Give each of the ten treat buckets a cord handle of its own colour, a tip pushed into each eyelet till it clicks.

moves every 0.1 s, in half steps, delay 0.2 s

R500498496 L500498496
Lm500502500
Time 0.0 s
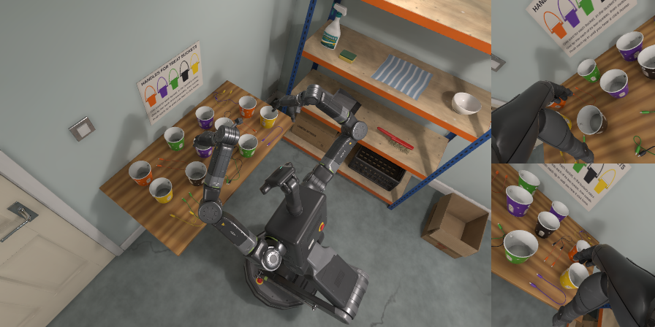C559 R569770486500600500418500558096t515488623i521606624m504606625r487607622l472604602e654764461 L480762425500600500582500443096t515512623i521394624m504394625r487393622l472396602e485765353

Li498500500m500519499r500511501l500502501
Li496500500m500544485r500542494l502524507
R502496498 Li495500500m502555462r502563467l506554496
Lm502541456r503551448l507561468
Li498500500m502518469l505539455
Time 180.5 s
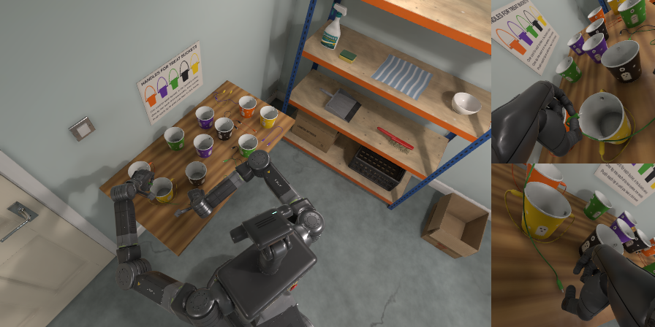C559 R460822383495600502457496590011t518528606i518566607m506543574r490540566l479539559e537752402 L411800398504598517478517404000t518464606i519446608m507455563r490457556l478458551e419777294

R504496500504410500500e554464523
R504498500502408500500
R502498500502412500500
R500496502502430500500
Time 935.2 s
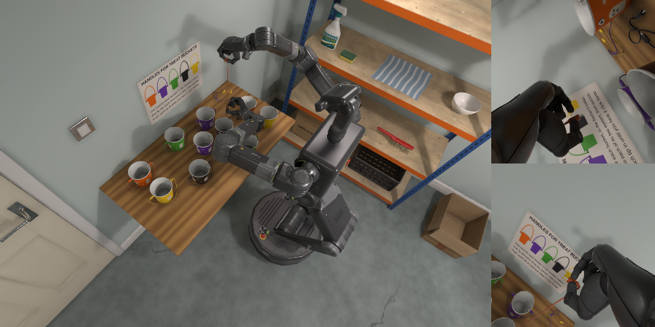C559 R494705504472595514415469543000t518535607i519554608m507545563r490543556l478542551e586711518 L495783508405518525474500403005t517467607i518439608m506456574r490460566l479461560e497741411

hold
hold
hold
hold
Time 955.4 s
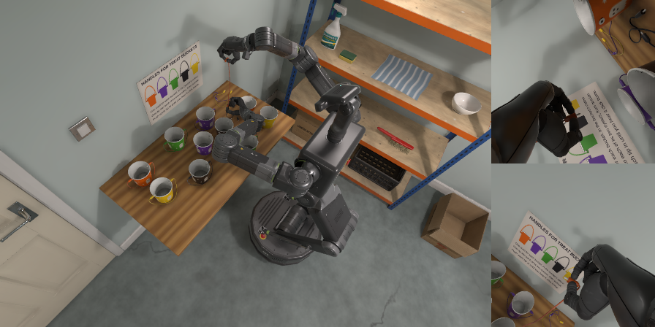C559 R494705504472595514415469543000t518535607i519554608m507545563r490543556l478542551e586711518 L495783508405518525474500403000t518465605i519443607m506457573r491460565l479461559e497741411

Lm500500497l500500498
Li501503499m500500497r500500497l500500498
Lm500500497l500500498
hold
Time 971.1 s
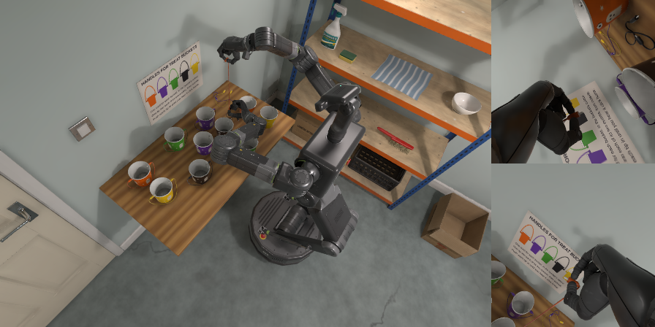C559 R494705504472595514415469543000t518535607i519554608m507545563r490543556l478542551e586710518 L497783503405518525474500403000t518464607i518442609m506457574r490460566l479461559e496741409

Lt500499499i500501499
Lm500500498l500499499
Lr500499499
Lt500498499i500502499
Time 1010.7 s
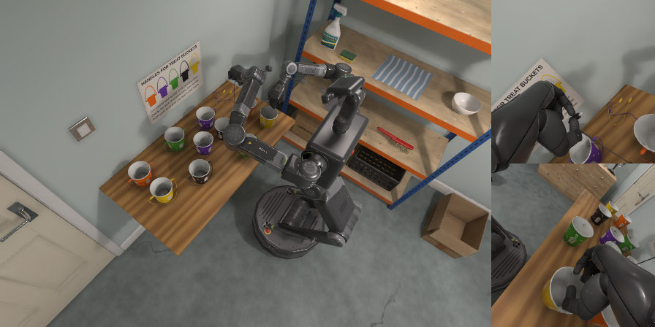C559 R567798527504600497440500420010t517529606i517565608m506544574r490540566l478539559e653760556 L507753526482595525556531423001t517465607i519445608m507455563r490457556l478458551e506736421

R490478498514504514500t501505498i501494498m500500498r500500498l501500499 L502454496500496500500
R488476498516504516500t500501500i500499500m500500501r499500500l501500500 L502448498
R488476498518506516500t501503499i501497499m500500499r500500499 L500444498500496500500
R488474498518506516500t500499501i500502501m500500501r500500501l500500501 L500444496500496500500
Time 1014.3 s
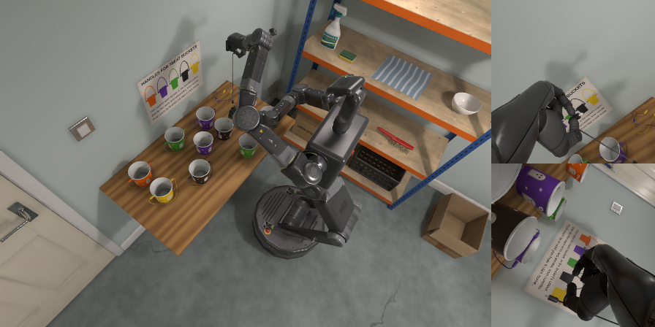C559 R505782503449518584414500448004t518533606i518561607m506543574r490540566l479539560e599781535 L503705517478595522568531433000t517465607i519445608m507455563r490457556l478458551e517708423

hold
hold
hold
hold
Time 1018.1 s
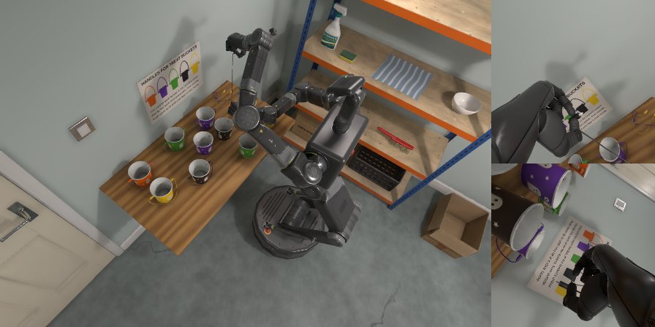C559 R504783512449519584414500448004t518533606i518561607m506543574r490540566l479539560e604780539 L503705517478595522568531433000t518465607i519445608m507455563r490457556l478458551e517708423

R496500508e498492504
hold
R500498500
hold
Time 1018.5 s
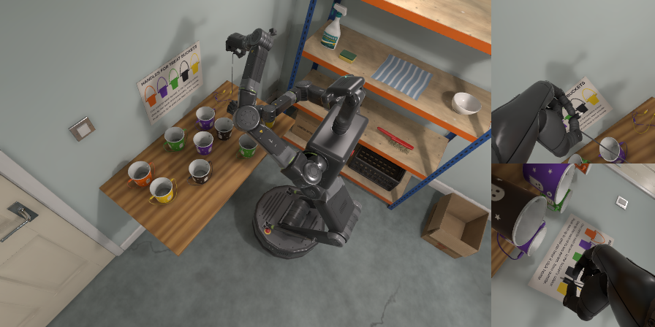C559 R503784515449519584414500448004t518533606i518561607m506543574r490540566l479539560e604779540 L503705517478595522568531433000t518465607i519445608m507455563r490457556l478458551e517708423

hold
hold
hold
hold
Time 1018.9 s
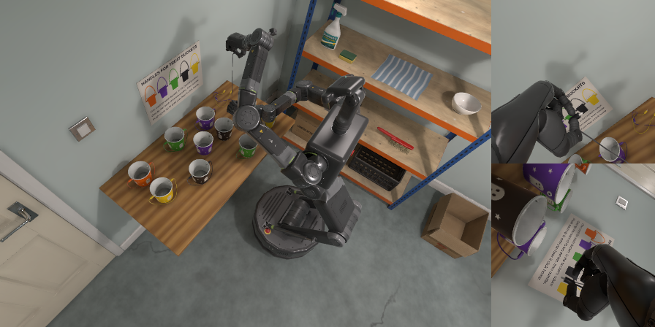C559 R503784515449519584415500448004t518533606i518561607m506543574r490540566l479539560e604778540 L503705517478595522568531433000t518465607i519445608m507455563r490457556l478458551e517708423

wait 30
R500498498
hold
R498498500
R496500502
R496500502
R496500504
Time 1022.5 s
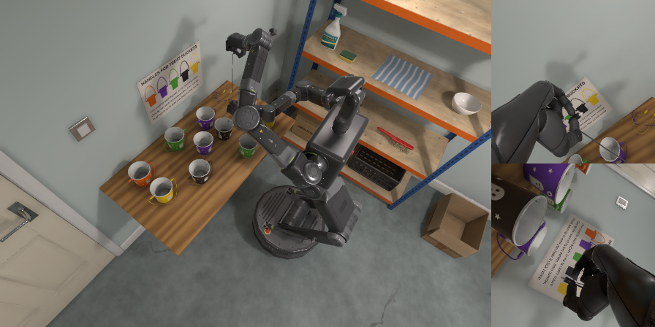C559 R503784515449519584415500448004t518533606i518561607m506543574r490540566l479539560e604778540 L503705517478595522568531433000t518465607i519445608m507455563r490457556l478458551e517708423

R496498504
R496498506
R498498504
R498500504
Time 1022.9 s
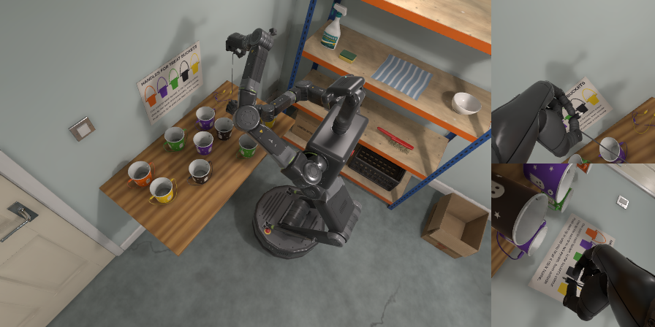C559 R502784516449519584414500448004t518533606i518561607m506543574r490540566l479539560e604778540 L503705517478595522568531433000t518465607i519445608m507455563r490457556l478458551e517708423

R498498502
R498498502
hold
hold
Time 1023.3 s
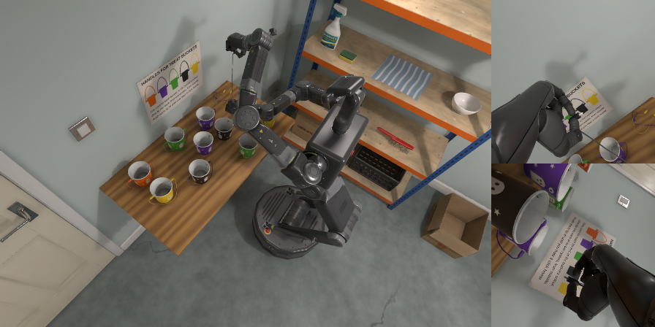C559 R501784517449519584415500448004t518533606i518561607m506543574r490540566l479539560e604778540 L503705517478595522568531433000t518465607i519445608m507455563r490457556l478458551e517708423

R502498498
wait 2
Rt500504500i500496500
hold
Ri500495500
Rt500502500i501495500
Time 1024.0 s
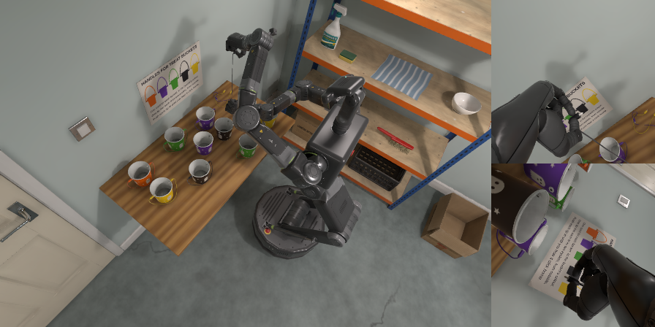C559 R501784517449519584415500448002t518535606i518560608m506543574r490540566l479539560e604778540 L503705517478595522568531433000t518465607i519445608m507455563r490457556l478458551e517708423

Ri501495500
Rt500498499i500499499
Rm500500499r500500499l500500499
Ri500501499m500500498r500500498l500500498
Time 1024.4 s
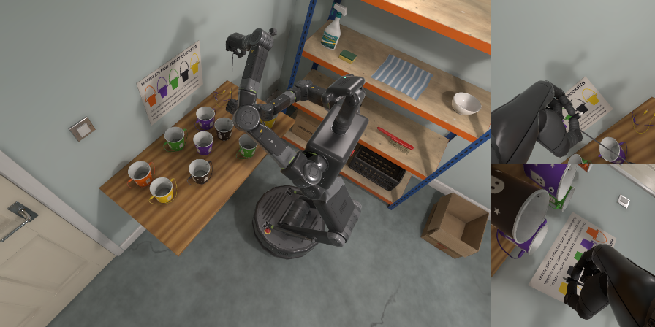C559 R501785517449519584415500448000t518535607i519556609m506543574r490540566l479539560e604778540 L503705517478595522568531433000t518465607i519445608m507455563r490457556l478458551e517708423

Rt500502500i500499500
hold
Rt500501501m500500502r500500502l500500502
Rm500500502r500500501l500500501
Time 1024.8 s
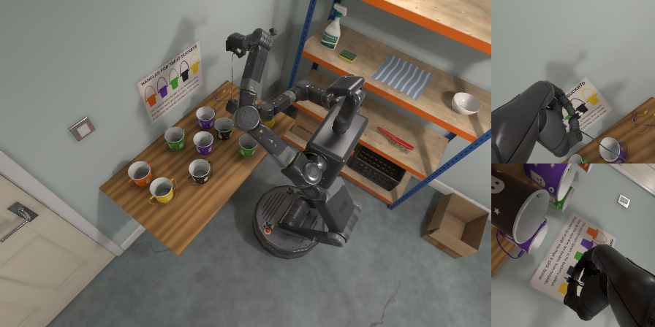C559 R501785517449519584415500448000t518535606i519556608m506543572r490540564l479539558e604778540 L503705517478595522568531433000t518465607i519445608m507455563r490457556l478458551e517708423

Rt500500499m500501500
Rt500501499i500498499m500500499r500500499l501500499
Rm500500498r500500498
Rl500500499
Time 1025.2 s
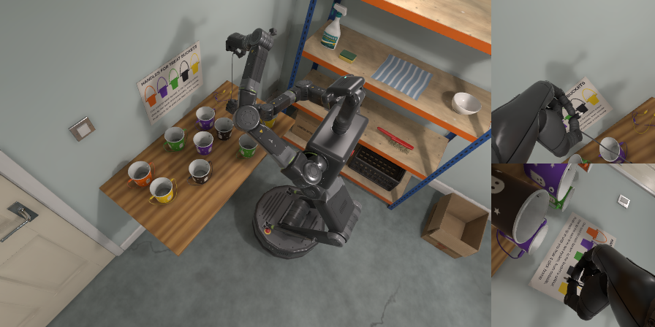C559 R501785517449519584415500448000t518535606i519556608m506544573r490540565l478539559e604778540 L503705517478595522568531433000t518465607i519445608m507455563r490457556l478458551e517708423

hold
hold
hold
hold
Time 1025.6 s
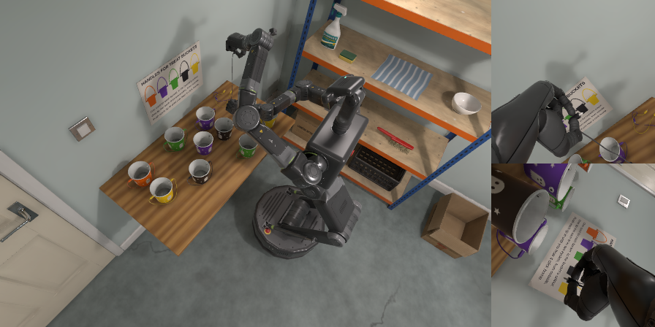C559 R501785517449519584415500448000t517535606i519555608m506543571r490540563l478539558e604778540 L503705517478595522568531433000t518465607i519445608m507455563r490457556l478458551e517708423

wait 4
Rt500503499i500497499m500500499r500501499l501501499
Rt500504499m500500497r500501498l501501498
Rr500500497l501501498
Ri501497498m500500497r500500497l500500498
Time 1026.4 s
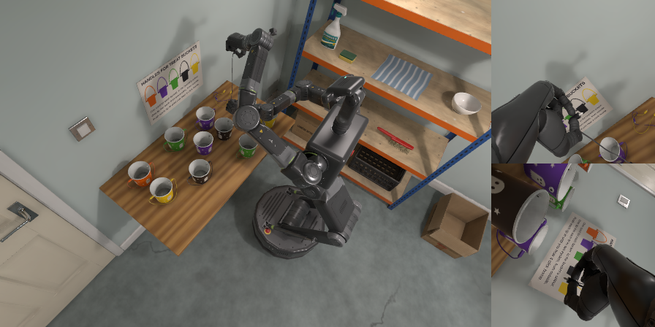C559 R501785517449519584415500448000t517535606i519555608m506543571r490541563l479540557e604778540 L503705517478595522568531433000t518465607i519445608m507455563r490457556l478458551e517708423

Rt501504498l500500498
Rm500501498r499501498
Rt501507496i501494496
Rt501511494i502490494l500501499
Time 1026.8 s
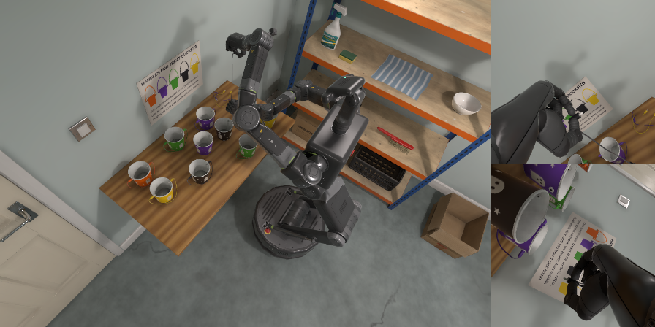C559 R501784517449519584415500448000t518535607i519555608m506544567r490541560l479540554e604778540 L503705517478595522568531433000t518465607i519445608m507455563r490457556l478458551e517708423

Rt501513493i502489493m500500498r500501498l500501498
Rm500500497
Ri499489493r500501498l500501498
hold
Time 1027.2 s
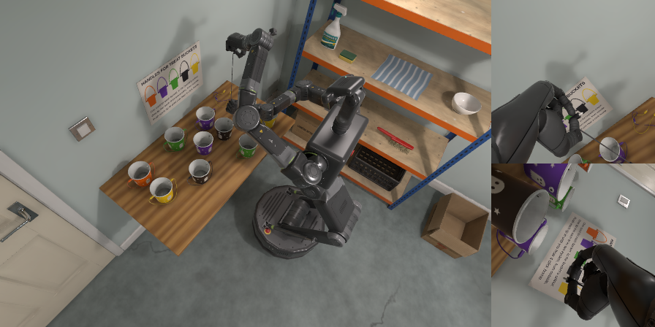C559 R501784517449519584415500448000t517536606i521555608m506544566r490542558l478541553e604778540 L503705517478595522568531433000t518465607i519445608m507455563r490457556l478458551e517708423

Rt503513493m500501499r500501499
hold
hold
hold
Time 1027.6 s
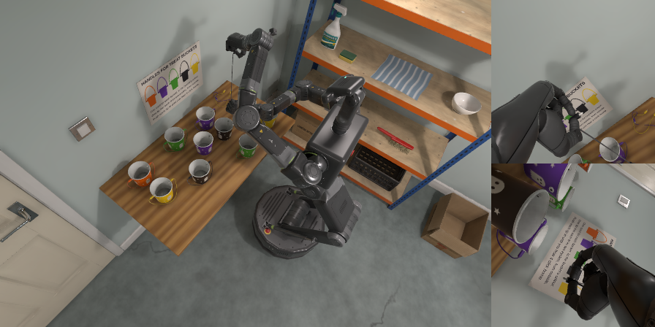C559 R501784517449519584415500448000t517536607i521555608m506545563r490543556l478542551e604778540 L503705517478595522568531433000t518465607i519445608m507455563r490457556l478458551e517708423

hold
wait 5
Rt503513492r500500499
hold
hold
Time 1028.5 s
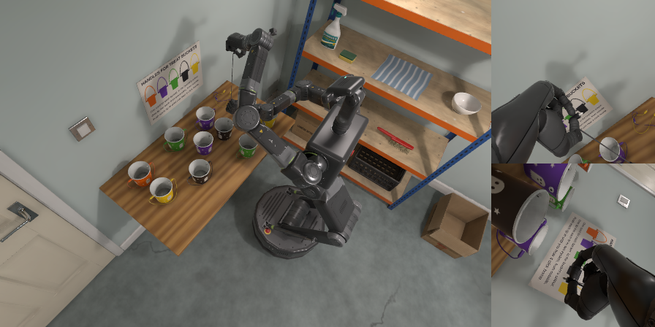C559 R501784517449519584415500448000t517536607i521555608m506545563r490543556l478542551e604778540 L503705517478595522568531433000t518465607i519445608m507455563r490457556l478458551e517708423

hold
hold
hold
hold
hold
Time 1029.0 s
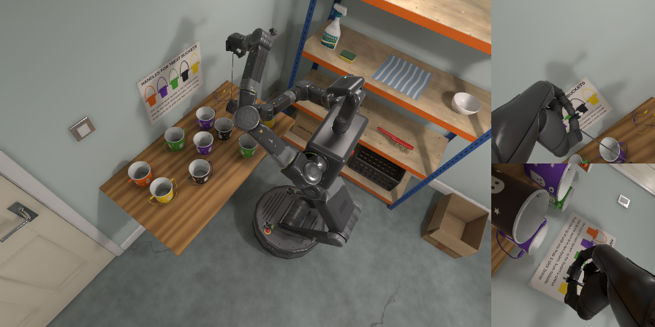C559 R501784517449519584415500448000t517536607i521555608m506545563r490543556l478542551e604778540 L503705517478595522568531433000t518465607i519445608m507455563r490457556l478458551e517708423

Rt504514491i500487492 L500502492t500493496
R504496498498502500500t504515491 L498510488i501506497
R506496496i501486491 L494522480502500500500
R508494494496502500500i503486491 L490532472504500502500
R508494492492502500500 L487542464504500502500
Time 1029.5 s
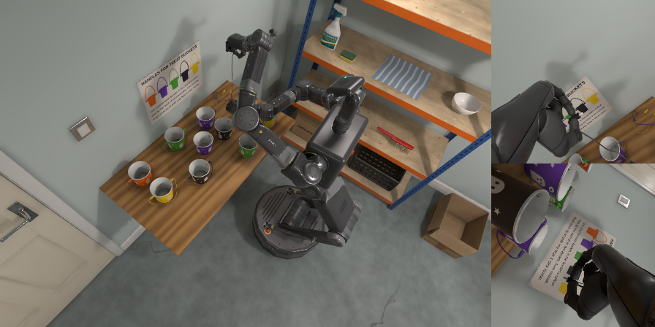C559 R501784517449519584414500448000t519536607i519556609m506545563r490543556l478542551e604778540 L503706516478595522568531433000t517465607i519445608m507455563r490457556l478458551e516709422

R510490492486504498500 L487548460504502500500e463532453
R514488494480506498500 L487552460504502500500
R516484496474506498500 L487552460506502500500
R518482498470508499500 L489552460506502500500
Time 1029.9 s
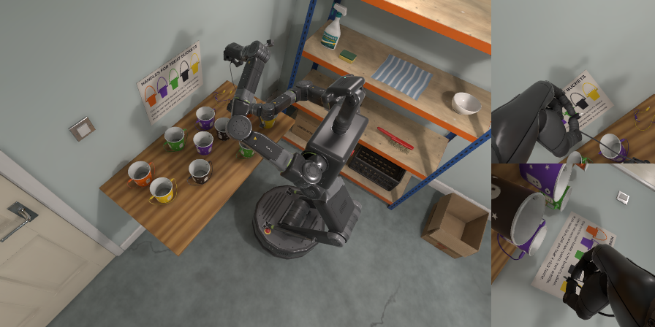C559 R503784516451524584413497450000t520536607i518556609m506545563r490543556l478542551e604779540 L501714510477594524567533434000t517465606i519445608m507455563r490457556l478458551e509715415

R516480498466510499500t500515491i504485490 L489554460506502500500
R516480498464510499500 L489554460506502502500
R516482498462510497500 L489552462506502502500
R518482500464510497500 L489552462506502500500
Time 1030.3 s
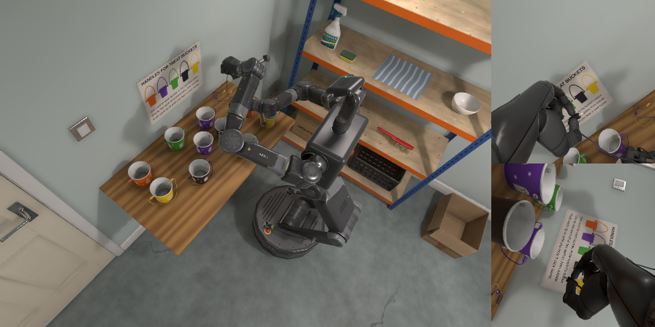C559 R506781516456544579410487457000t520536607i518555609m506545563r490543556l478542551e604779540 L498727502477593529566537435000t517465606i519445608m507455563r490457556l478458551e501726402

R516484500464512499500e498496502 L491552464506502500500
R514486500462512499500 L491550466506502500500
R512488502462512499500 L493548468504502502500
R510492502462510497500 L493546470504502502500e495530456
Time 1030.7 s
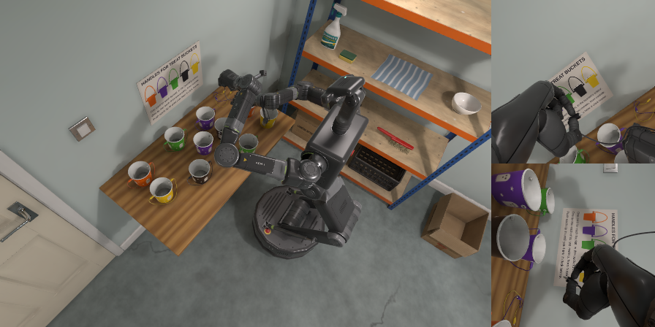C559 R509779515462561570408480466000t520536607i518555609m507545563r490543556l478542551e604778540 L496736496477592533565540435000t517465606i519445608m507455563r490457556l478458551e499733394

R510494502462510499500 L496544472506502500500e497530456
R510494502462510499500 L494544472506502500500e499530456
R510494502462510499500 L494546472506502502500
R508494502462510497500 L494544472506502502500
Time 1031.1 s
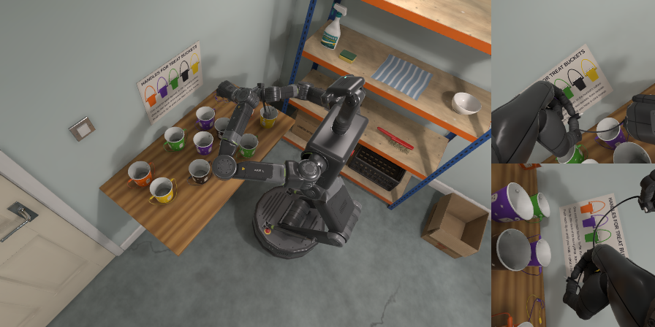C559 R511778515468580551405474481000t520536607i518555609m507545563r490543556l478542551e605780540 L494747489477590537564543436000t517465606i519445608m507455563r490457556l478458551e497741383

R508496502464510497500 L496544474506502502500
R510496502464510499500 L496544474506502500500
R510498504462512499500 L496548474506502500500
R508498504462512499500 L498550474506502502500
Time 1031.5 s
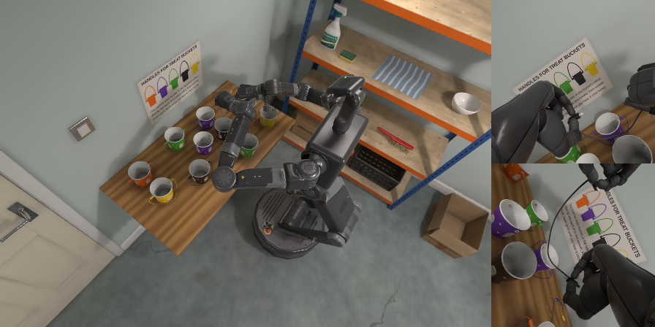C559 R513778515472590534404472493000t520536607i518555609m507545563r490543556l478542551e605781539 L492755485476588541563546437000t517465606i519445608m507455563r490457556l478458551e498746376

R506500502464510497500 L502554478506502502500
R504502500464510497500 L506558480508502502500
R502504500466510499500 L510560482e511532464
R502502500468508499500 L510556484506502500500e513528470
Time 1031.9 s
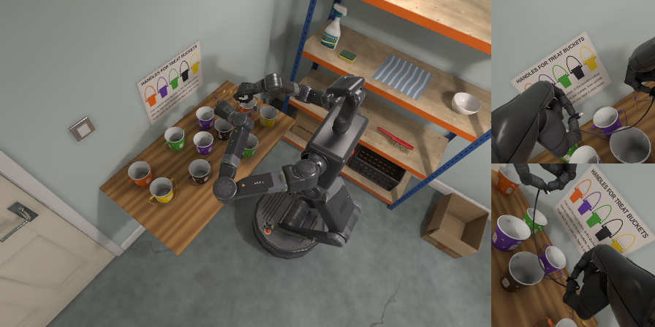C559 R514779514475596512404474507000t520536607i518555609m506545563r490543556l478542551e606783538 L491765480476586545562549438000t517465606i519445608m507455563r490457556l478458551e500754368

R502504500472506498500 L510546488506502500500e512526476
R502500500480506500500 L506534492e510520484
R502502500488504500500 L506524494502500502500
R502498500494502500500 Lt501494497i501507495
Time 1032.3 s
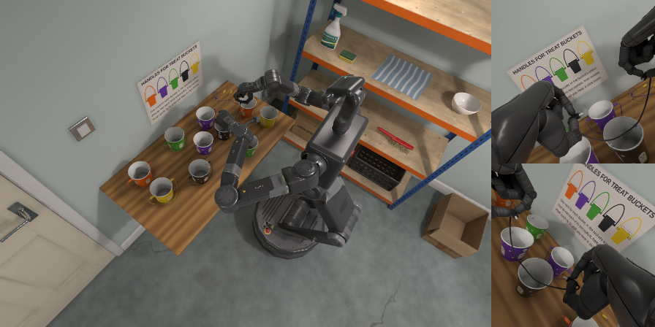C559 R514780514476597490404478519000t519536607i518555609m506545563r490543556l478542551e607787536 L493777477477584549561552440000t517465606i519445608m507455563r490457556l478458551e503761361

L504504498
hold
hold
hold
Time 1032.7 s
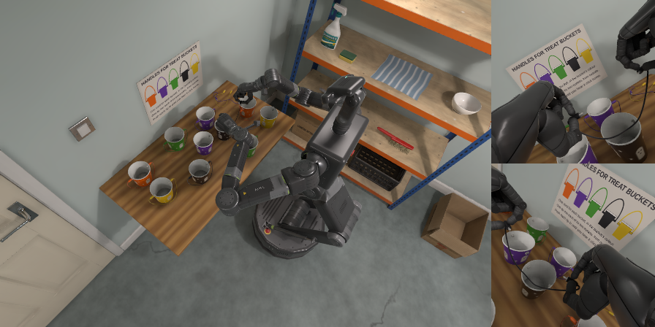C559 R514780513476596486405479522000t519536607i518555609m507545563r490543556l478542551e607787536 L493780476476583550560553440000t517465606i519445608m507455563r490457556l478458551e503762360

hold
hold
R504498502 L504496502
hold
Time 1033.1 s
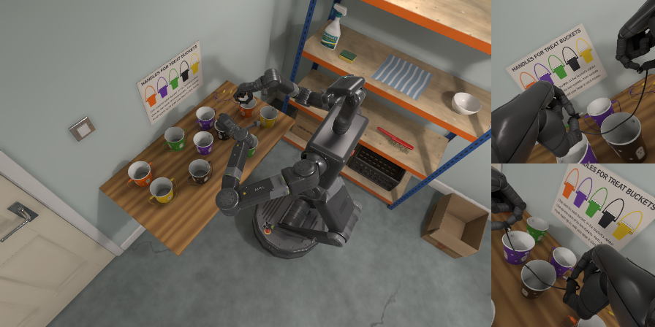C559 R514780513476596486405479522000t519536607i518555609m506545563r490543556l478542551e607787536 L493780476476583550560553440000t518465606i519445608m507455563r490457556l478458551e503762360

hold
L502498502
hold
L502498500
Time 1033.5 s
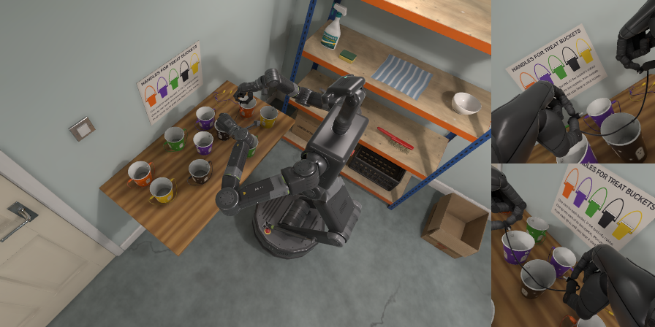C559 R514780514476596486405479522000t519536607i518555609m506545563r490543556l478542551e607787536 L493780477476583550560553440000t518465606i519445608m507455563r490457556l478458551e503762361

hold
hold
hold
hold
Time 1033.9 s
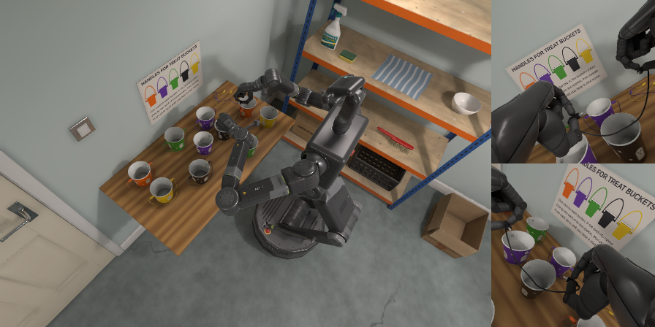C559 R514780514476596486405479522000t519536607i518555609m507545563r490543556l478542551e607787536 L493780477476583550560553440000t518465606i519445608m507455563r490457556l478458551e503762361

hold
hold
hold
hold
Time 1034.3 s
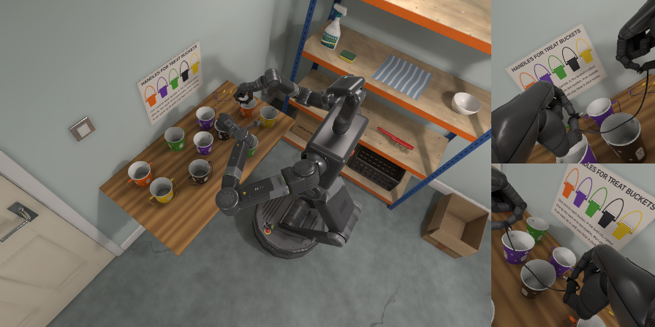C559 R514780514476596486405479522000t519536607i518555609m507545563r490543556l478542551e607787536 L493780477476583550560553440000t518465606i519445608m507455563r490457556l478458551e503762361

hold
hold
hold
hold
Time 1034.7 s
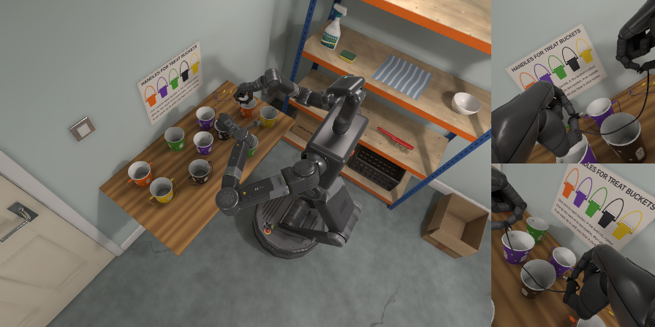C559 R514780514476596486405479522000t519536607i518555609m507545563r490543556l478542551e607787536 L493780477476583550560553440000t518465606i519445608m507455563r490457556l478458551e503762361

R504512500500502500500 L504512500500496500500
R504532500500504500500 L504532500498490502500
R506560500500510502500 L506564498496482504500
R506580502500514502500 L506584500494476504500e509554532
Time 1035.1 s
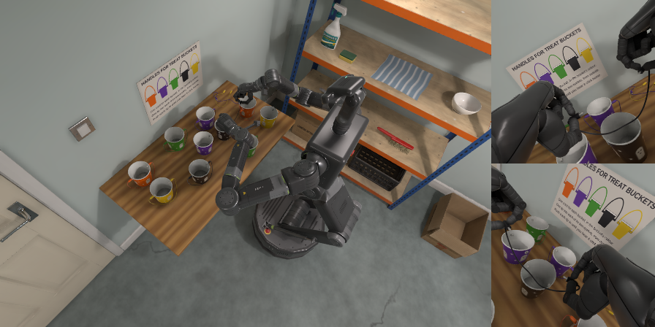C559 R514782514476596487405479522000t519536607i518555609m507545563r490543556l478542551e608788536 L493781477475583549561553441000t518465606i519445608m507455563r490457556l478458551e503762361

R500590504500516502500 L500594504494472504500i502508495e509558540
R490586508500514502500 L490586510496474504500
R472572514500514500500 L474574518496478504500t500494498i501507496
R458558519500512500500 L462558527498484502500
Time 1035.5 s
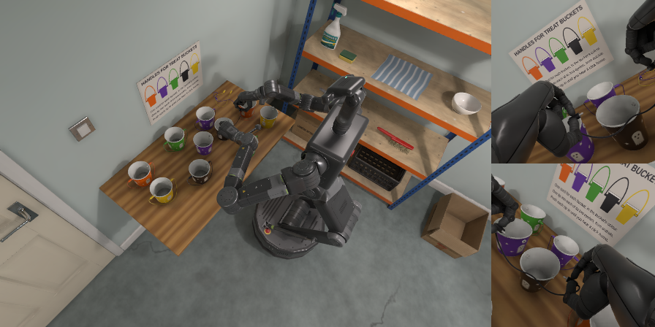C559 R514798514474596489407479531000t519536607i518555609m507545563r490543556l478542551e614796533 L493798477466584542569553450000t518465606i519445608m507455563r490457556l478458551e505772367

R450544519500510500500 L456546529500488500500
R454538519500508500500 L458540527500492500500t501492496i502508495
R466534513 L470534521t501491495i502509494e502510522
R480532508502502502500 L482530514t501489494i502510493e502506514
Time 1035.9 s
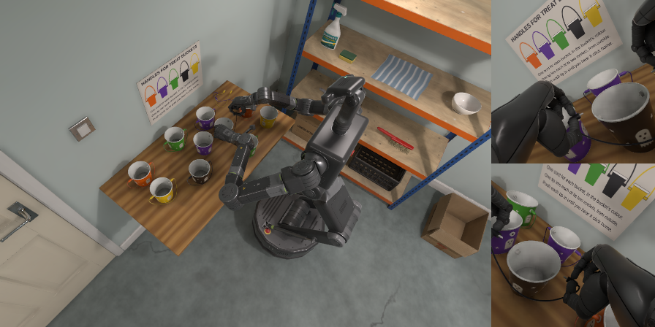C559 R506809518474596490410479538000t519536607i518555609m507545563r490543556l478542551e612800528 L485810482461584537573553457000t518465607i519446608m507455563r490457556l478458551e507780374

R492530504 L494528506t500490495i501509494
R498526500 L500526502t500494497i500506496
R502520500 L502522500i500506496
R502512500 L502514500
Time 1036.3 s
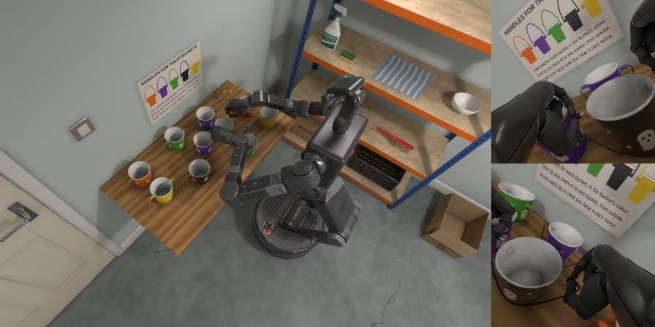C559 R502816520473596491410479539000t519536607i518555609m507545563r490543556l478542551e610800526 L481816484460584536574553458000t518465607i520446608m507455563r490457556l478458551e507782377

R502506500 L500506500
hold
hold
hold
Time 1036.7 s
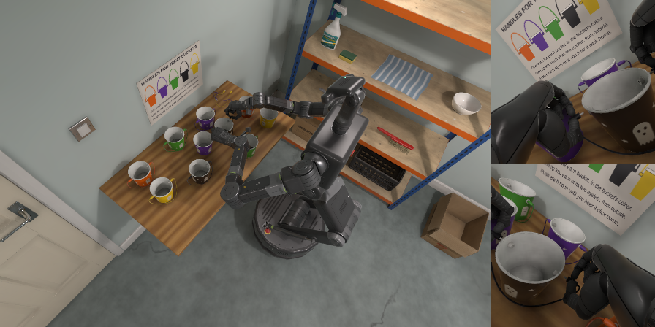C559 R501819520473596492411478539000t519536607i518555609m507545563r490543556l478542551e611802525 L481819484460584536574553458000t518465607i519446608m507455563r490457556l478458551e508784378

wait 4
R500500498 L506496504
R500502494 L508494508
R500502494 L508494510
R500500494 L506496508
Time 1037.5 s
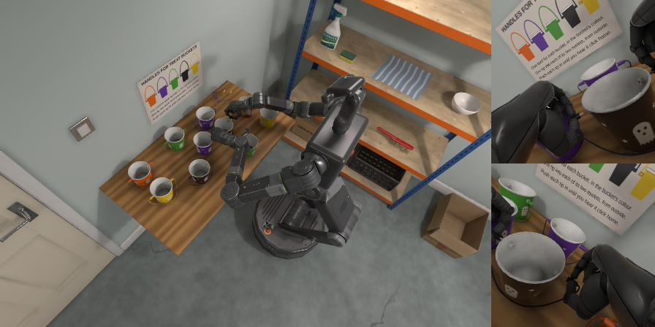C559 R501819520473596492411478539000t519536607i518555609m507545563r490543556l478542551e611802525 L481819485460584536574553458000t518465607i519446608m507455563r490457556l478458551e508784378

R498498496
R500498496 L504498502
R500498496
R500498494
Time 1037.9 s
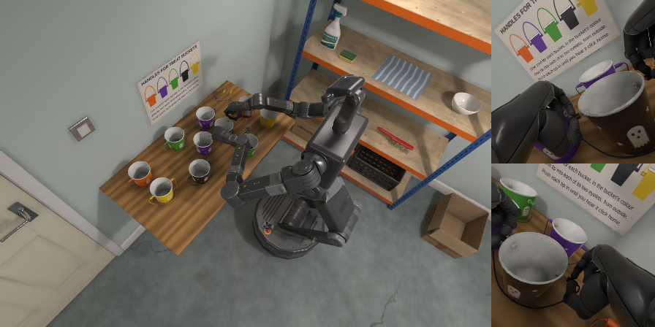C559 R501820519473596491411478539000t519536607i518555609m507545563r490543556l478542551e611802524 L482819486461584536574553457000t518465607i519446608m507455563r490457556l478458551e508784380

R498498494
R498498494
hold
hold
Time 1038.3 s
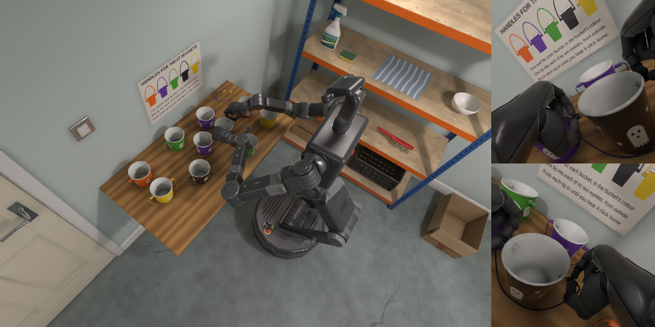C559 R500820518473596492411478539000t519536607i518555609m507545563r490543556l478542551e610802523 L482819486460584536574553458000t518465607i519446608m507455563r490457556l478458551e509784380

L502498498
R504498500 L500498496
L500500496
L500502498
hold
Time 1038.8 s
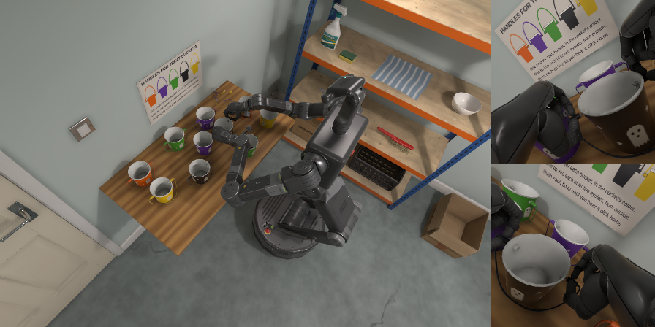C559 R500820517473596491411478539000t519536607i518555609m507545563r490543556l478542551e610802523 L482819486461584536574553457000t518465607i519446608m507455563r490457556l478458551e508784379

hold
hold
L500500500
L500502502
L502500504
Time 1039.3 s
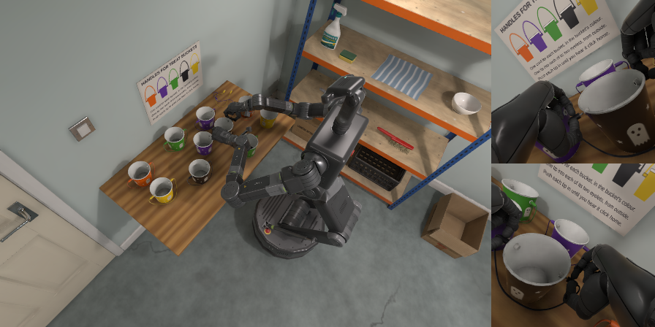C559 R500820518473596492411478539000t519536607i518555609m507545563r490543556l478542551e610802523 L482819486460584536574553458000t518465607i519446608m507455563r490457556l478458551e509785379

L504498504
L504498504
L502498504
hold
